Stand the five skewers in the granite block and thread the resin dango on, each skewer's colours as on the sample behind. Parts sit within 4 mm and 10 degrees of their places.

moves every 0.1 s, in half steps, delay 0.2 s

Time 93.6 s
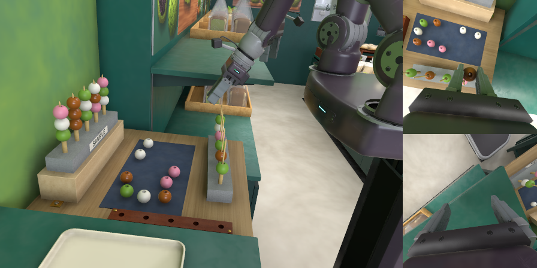C525 R567549531500600500451500413094e592442489 L515570462448586500501500600030e566463430

L503516497
hold
hold
hold
hold
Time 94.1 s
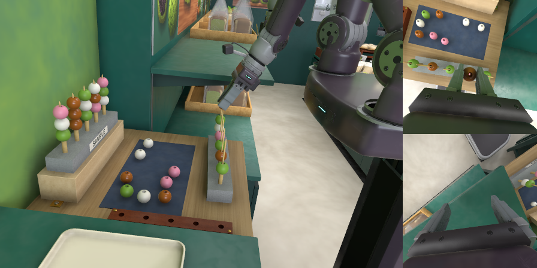C525 R567549531500600500450500413094e592442489 L521573461449586499501501600030e568464431

L501510498
L500522498
L500530498
L501536498
L501552498
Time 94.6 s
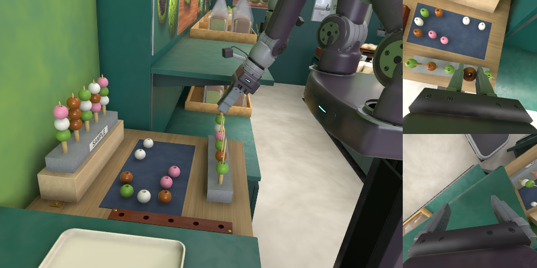C525 R567549531500600500450500413094e592442489 L521577461449586499501501600030e567466432

L501566498
L500556498
L502534500
L501514498
hold
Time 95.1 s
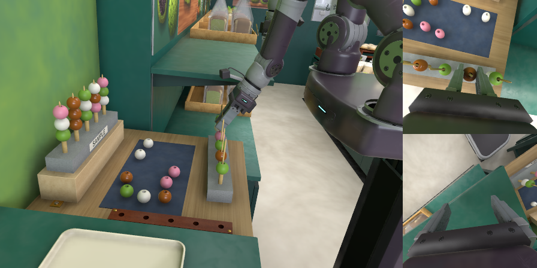C525 R567549531500600500450500413094e592442489 L521591461449586499501501600030e564477438

L501498498
hold
L502498500500500500512
hold
hold
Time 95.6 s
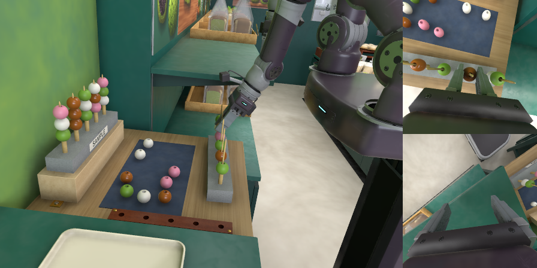C525 R567549531500600500450500413094e592442489 L521592461449586499501501600031e564478439

hold
L495496497
L473486499
L449474503502500500500
L423474507501500498500
L404482510501498496500
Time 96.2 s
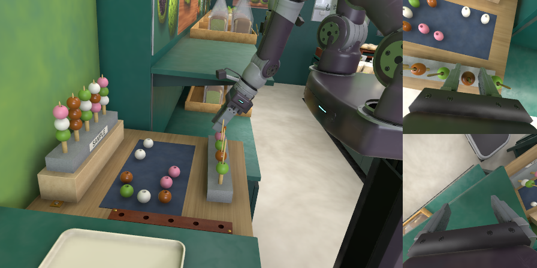C525 R567549531500600500450500413094e592442489 L515589461449586500501501600042e561477437

L394492515
L393502517500498498500
L395510519500498498500
L397518518501498498500
L401528517501498498500
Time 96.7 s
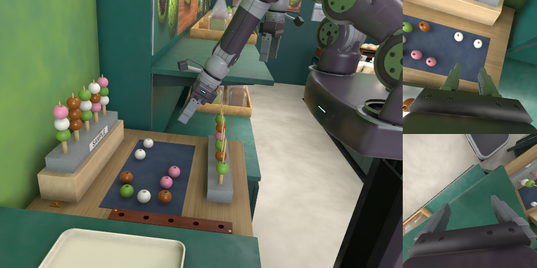C525 R567549531500600500450500413094e592442489 L489588465453588498499502600042e549482434

L407540518
L429550514502500500500
L453556508502500500500
L478546504
L496530501
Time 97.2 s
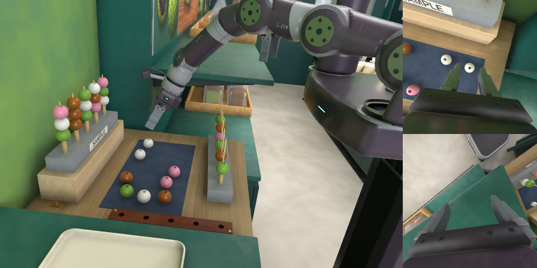C525 R567549531500600500450500413094e592442489 L466599469456590498497502600042e536506433

L504514499
L504504499
hold
hold
L501526498
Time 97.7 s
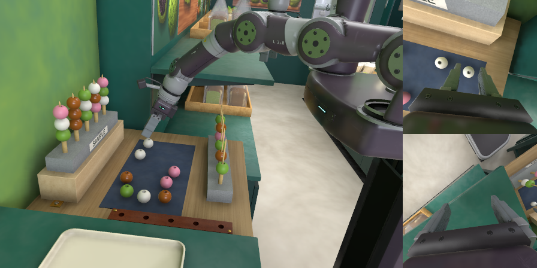C525 R567549531500600500450500413094e592442489 L464605470455590498497501600042e535517433

L501552498
L501550498
L501534498
L504514499
L504502499
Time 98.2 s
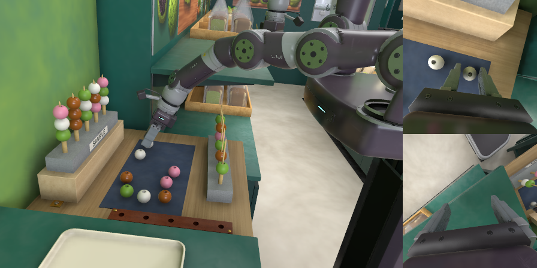C525 R567549531500600500450500413094e592442489 L464615470456590498497501600042e536527433

hold
L501498498500500500460
L501498498500500500460
L501498498500500500469
hold
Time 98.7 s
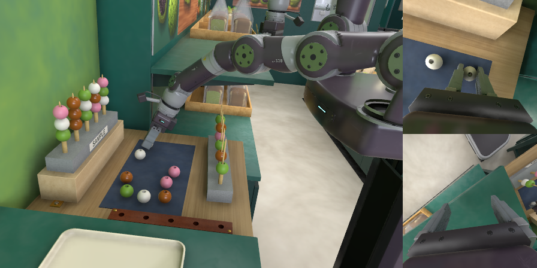C525 R567549531500600500450500413094e592442489 L464616470456590498498501600031e536529432

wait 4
L503470497
L509438496
L522416490
L535408483
L549408475
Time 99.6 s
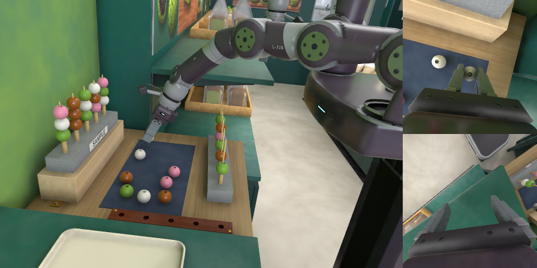C525 R567549531500600500450500413094e592442489 L466605469455589498498501600031e536514433

L560414470500502498500
L568424468
L573432465
L579440463
L585446460498500499500
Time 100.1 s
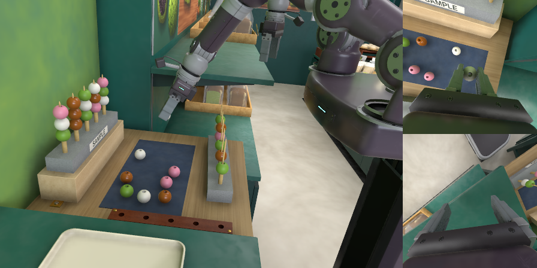C525 R567549531500600500450500413094e592442489 L482584462455589499499500600031e544482430

L588452459498502499500
L590460458
L592466458
Re500502500 L592474456500500498500e549448481
L588490457e542464487
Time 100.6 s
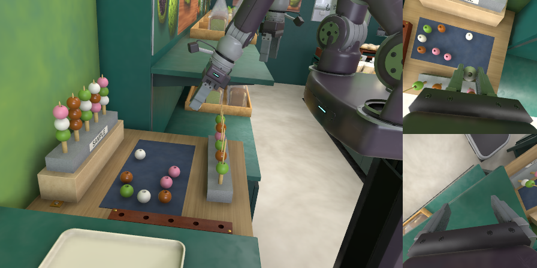C525 R567549531500600500450500413094e592442489 L503572453455589500500501600031e555466425

Re499500502 L577504464e535480491
L547516475e517498502
L518522489e500510508
L505516497500502500500e496510507
L501504498500502500500
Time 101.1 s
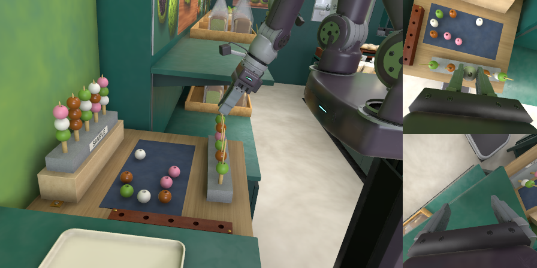C525 R567549531500600500450500413094e592443489 L521573445455589500501501600031e565458422

hold
hold
L500510500
L500522500
L500528500
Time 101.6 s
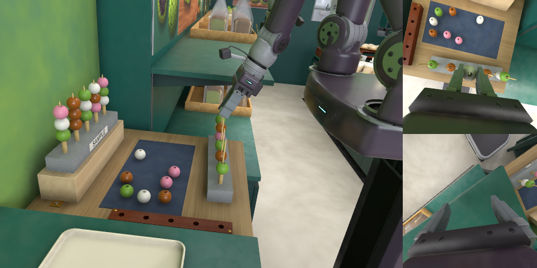C525 R567549531500600500451500413094e592442489 L521574445455590500501501600031e565459422

L502536500
L501554498
L501566498
L501556498
L501534498
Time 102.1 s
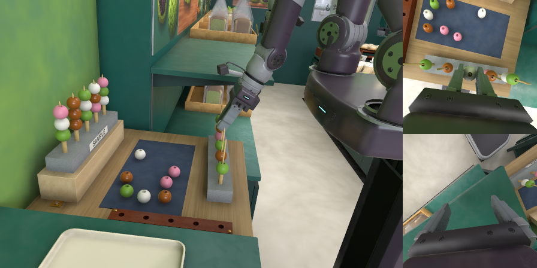C525 R567549531500600500450500413094e592442489 L521588445456590500501501600031e560470428

L501514498
hold
hold
L501500498500500500512
hold
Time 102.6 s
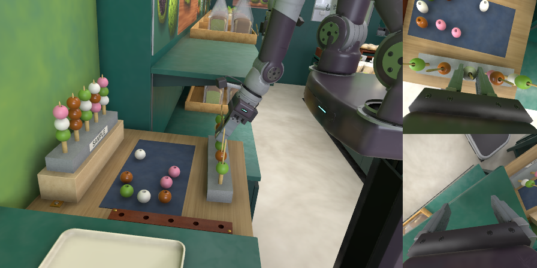C525 R567549531500600500450500413094e592442489 L521592445455590500502501600031e559474430

hold
hold
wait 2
L498496499
L479480499
L460464496
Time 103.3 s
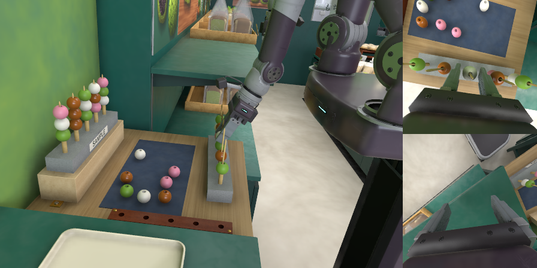C525 R567549531500600500450500413094e592442489 L521593445455590500502501600043e559474430

L440456484500498500500
L427458467
L430474444500496502500
L439494423500494502500
L448508412500492500500
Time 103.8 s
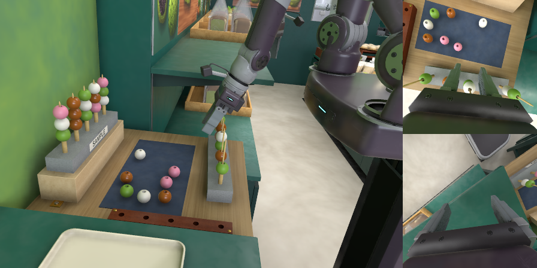C525 R567549531500600500450500413094e592442489 L508584442456590500501501600043e554468423

L454518409500492500500
L458526410499492502500e460522450
L463534411499492502500e459528453
Re499496502 L467544413500494502500e462540450
Re495494505 L473554420500494500500e467550453
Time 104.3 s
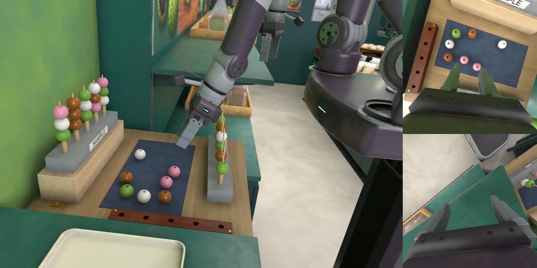C525 R567549531500600500450500413094e592443489 L494587419456590497494500600043e543471409

Re497494503 L481558441e471554468
L491558463500496502500
L499544482
L503528495
hold
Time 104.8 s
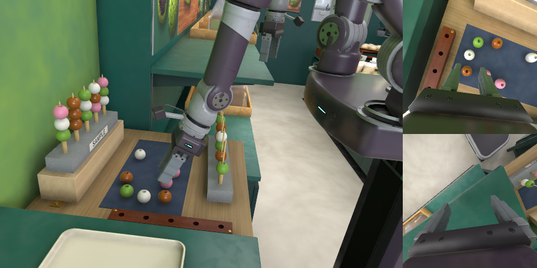C525 R567549531500600500450500413094e592442490 L486603401456590495489500599043e533486398

L502502500
hold
hold
L502526500
L502552500
L504550499
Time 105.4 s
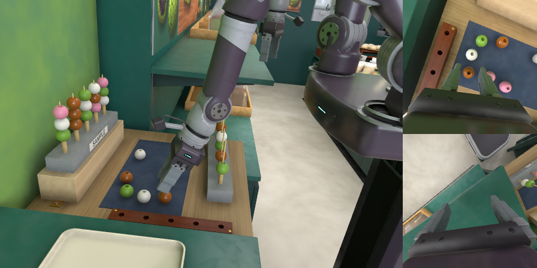C525 R567549531500600500451500413094e592442490 L486605400455589495489500599043e533488398

L502532500500500500500
L502516500
hold
hold
L501498498500500500460
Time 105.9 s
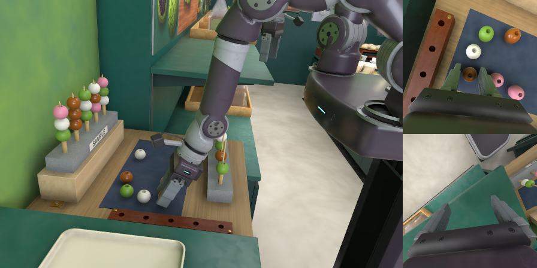C525 R567549531500600500451500413094e592442490 L486616401456590495489500599043e530497399

L501498498500500500460
L502498500500500500460
hold
hold
hold
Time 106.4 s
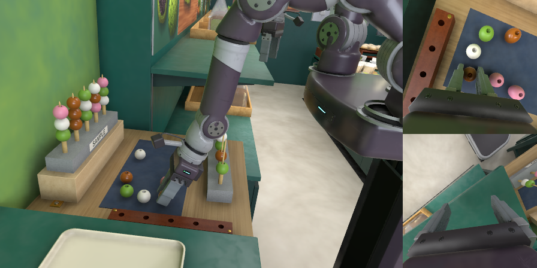C525 R567549531500600500451500413094e592442490 L486616401456590495489500599031e530497399

L504470499
L504440501500502500500
L514422507500504500500
L522410515500504500500
L531408523500504500500
L539414529500506498500
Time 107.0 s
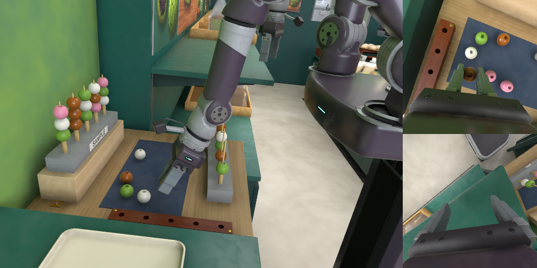C525 R567549531500600500450500413094e592442490 L488603402455589496491500600031e536483399

L546420536500506498500
L554426542500506498500
L560432547500506500500
L562440550500506500500
L567450553500506498500
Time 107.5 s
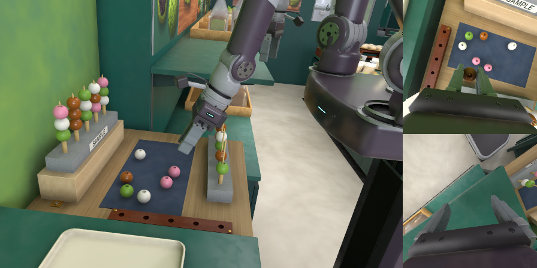C525 R567549531500600500451500413094e592442490 L500580412455589498496501600031e551462403

L570460554500506498500
L567478553
L560498547502504500500
L538514527
L515520509
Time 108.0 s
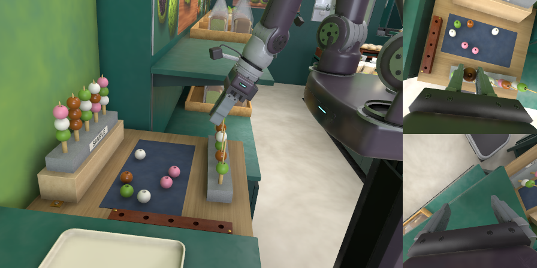C525 R567549531500600500450500413094e592442490 L517570427455589499500501600031e564454411

L502514500
hold
hold
hold
L502510500
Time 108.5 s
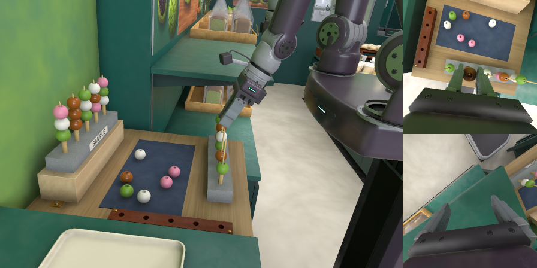C525 R567549531500600500451500413094e592442490 L520574429455589500502500600031e564457413

L501522498
L500530498
L500536498500500500500
L501552498e475544525
L501566498
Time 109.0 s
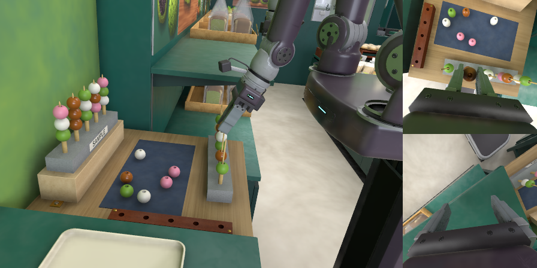C525 R567549531500600500450500413094e592442490 L520580429455589500501501600031e561462415

L502554500
L502534500
L501514498
hold
hold
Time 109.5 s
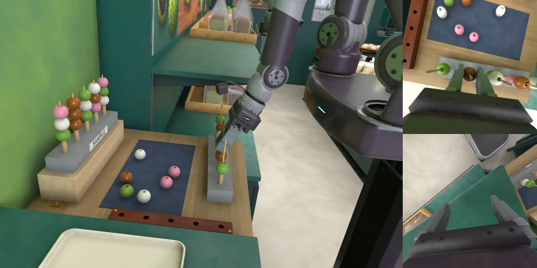C525 R567549531500600500450500413094e592442490 L520592429455589500501501600031e557472420

hold
L501500498500500500511
hold
hold
hold
